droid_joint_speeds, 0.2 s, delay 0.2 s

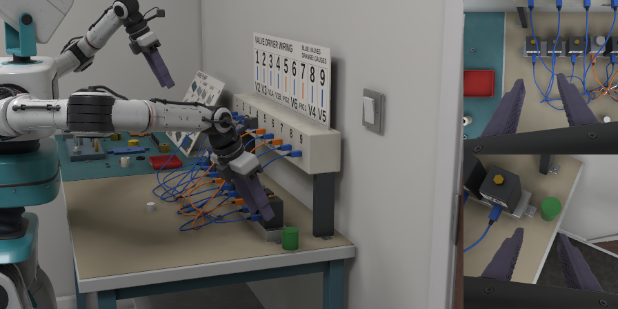R joints 103 55 -111 90 90 -53 16, 608 -296 104, 43 16 -89, 36 -93 0, 53. L joints 105 65 -66 114 90 -107 61, 457 323 324, 43 4 -90, 22 -97 6, 50. Torso joints 376. Base. Camera 264 -1794 626, 18 95 -24, 98 -19 -2

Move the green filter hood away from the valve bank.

[-0.22, -0.34, 0.09, -0.56, 0.13, 0.06, -0.21, 0.59, 0.00, 0.00, 0.00, 0.01, 0.00, 0.00, 0.01, 0.61, 0.004, 0.000, 0.000, 0.00]
